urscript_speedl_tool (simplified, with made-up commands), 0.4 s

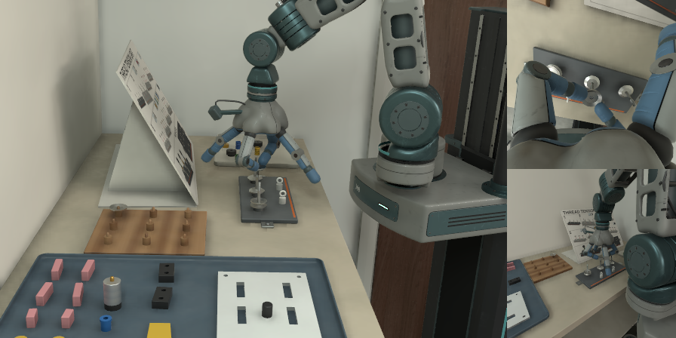R 27 446 1302, 0 100 0, 44 0 90, 22, tips 0 -21 127, 123 0 138, 0 21 127, -124 0 138. Base. Camera 504, 1 32 95, 100 -4 0

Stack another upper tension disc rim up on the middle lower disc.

speedl(in_tool([0.000, 0.000, 0.018, 0.00, 0.00, 0.00]), a=5)
rq_move(243)
set_thumb([0.000, 0.000, 0.000])
set_index([0.000, 0.000, 0.000])
set_middle([0.000, 0.000, 0.000])
set_ring([0.000, 0.000, 0.000])
set_base([0.000, 0.000, 0.000])
